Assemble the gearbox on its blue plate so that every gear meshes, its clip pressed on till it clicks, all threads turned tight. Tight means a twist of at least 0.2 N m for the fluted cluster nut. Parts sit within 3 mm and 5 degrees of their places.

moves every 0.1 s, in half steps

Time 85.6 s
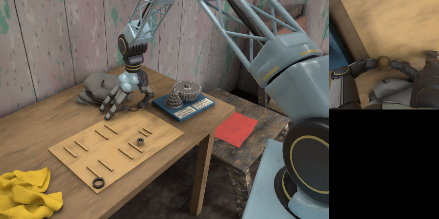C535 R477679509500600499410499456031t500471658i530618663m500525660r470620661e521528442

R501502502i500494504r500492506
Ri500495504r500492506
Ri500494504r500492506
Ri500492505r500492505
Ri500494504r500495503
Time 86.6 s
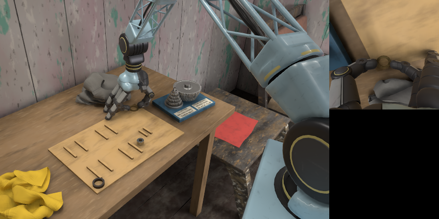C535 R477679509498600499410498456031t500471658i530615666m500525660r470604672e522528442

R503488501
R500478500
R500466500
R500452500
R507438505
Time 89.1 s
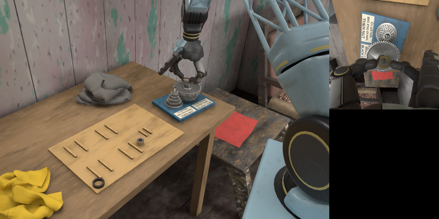C535 R529654529498600500425499566031t500471658i530611668m500525660r470601673e541511440

R507504501502518499500
R505506502500512500500
R504508503500508500500
R503508501500506500500
R502504499
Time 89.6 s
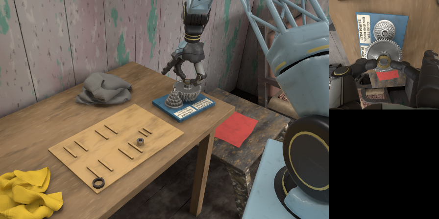C535 R531656529498600501433498575031t500471658i530611668m500525660r470601673e540512441

hold
hold
hold
R500500500
R500504500501500502500
R500508500500500504500
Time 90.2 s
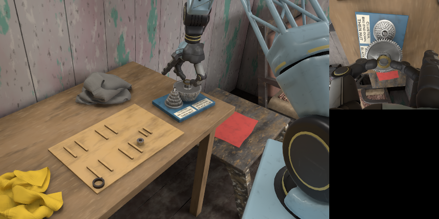C535 R531657529498600501434498575031t500471658i530611668m500525660r470601673e540512441

R500508500
R500506500
R497506499
R499508498
R500510500
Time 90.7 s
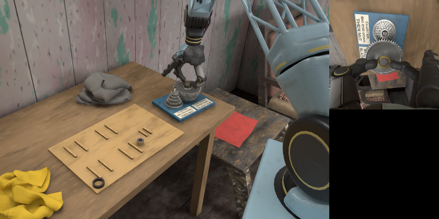C535 R531659529497600501434497575031t500471658i530611668m500525660r470601673e541513442

R500510500
R500510500
R500510500
R500508500
hold
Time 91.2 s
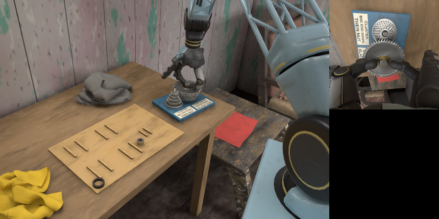C535 R531661529497600501434497575030t500471658i530611668m500525660r470601673e541515443

hold
Rm500496499r500499501
Rt500502499m500498500r500499500
Rt500499500m500501500r500500499
Rr500501500
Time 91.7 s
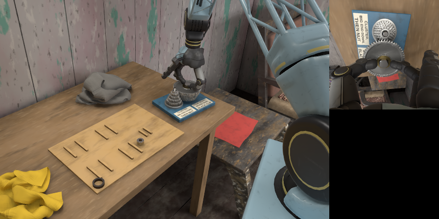C535 R531661529497600501434497575031t500471658i530611668m500525660r470600673e541515443

hold
Rt500497500i500505496m500504500r500509495
Rt500493500i500507495m500507500r500514491
Rt500494500m500507500r500517488
Ri500505496r500514490
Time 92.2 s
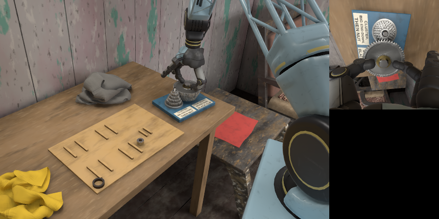C535 R531661529497600501434497575043t500465658i530617664m500532660r470617664e541515443

Ri500507494r500509493
Ri500507494r500505495
R499494498i500506495
R499484498r500502498e491492491
R500470500r500503497e492484486
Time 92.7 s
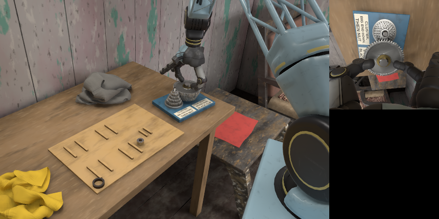C535 R531659529496600501434497575046t500464658i530624657m500533660r470620661e540514442

R500462500r500503497e499480485
R503464501r500505496e504480486
R502472499r500503497
R500482500
R500492500r500505496
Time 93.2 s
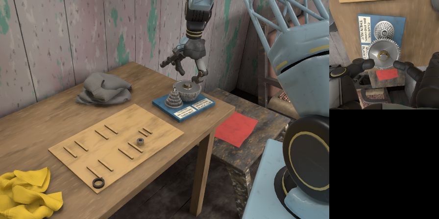C535 R531652529496600501434497575046t500464658i530624657m500533660r470619662e541510439

Rr500503497
hold
Rr500505496
Rt500497504m500504504r500505496
Rt500486513m500518514
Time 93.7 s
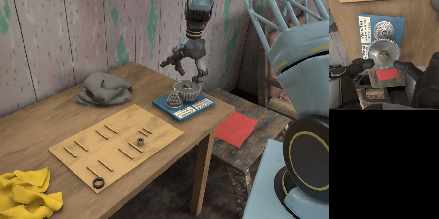C535 R531652529497600501434497575050t500462660i530624657m500536662r470623659e541510439

Rt500462520m500539519r500503497
Rt500453515m500549513
Rt500457505m500533505
Rt500476498m500520499
Rt500489498m500507499
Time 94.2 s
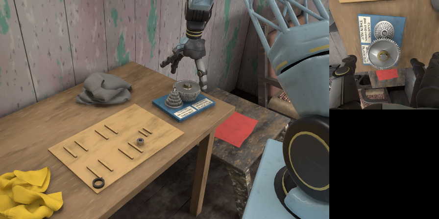C535 R531652529497600501434497575152t500409677i530624657m500589679r470624657e541510439

Rt500497499
Rm500499500
R497494495t500504500m500496500
R493488488t500507500m500493500
R487486475504500498500t500509500m500491500
R477488462510500497500t500510499m500490499
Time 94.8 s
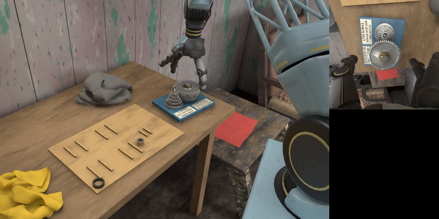C535 R530650527497600502434497575144t500415677i530624657m500583679r470625657e540507437

R464488442519500497500t500509499m500489499
R456492424527498495500t500508499m500490499
R454496416530498493500t500506500m500490500
R453500418529496495500t500506500m500490500
R455500422528496496500t500507500m500489501
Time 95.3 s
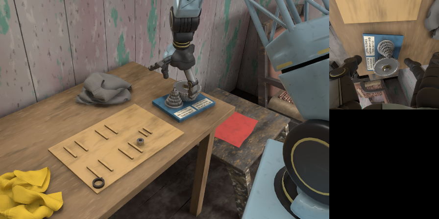C535 R518649509500597524432482571117t500426676i530624657m500566678r470625657e529493418

R460502426526496497500t500508499m500488500
R457504430524498498500t500508499m500488500
R459508429522498499500t500508500m500488500
R455508422524496503500t500508500m500489500
R451508415528494505500t500509500m500489500
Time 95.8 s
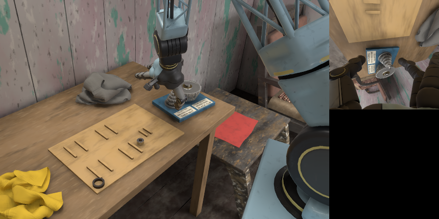C535 R507650489499589546431466564089t500437676i530624657m500549678r470625657e515489399

R450510409529494507500t500510500m500489500e445502432
R445514403528494510500t500510500m500489500e447508440
R446514402525494512500t500510500m500495500e454510450
R444514401518492513500t500510500m500495500e462510459
R445514403505490513500t500511500e478504469
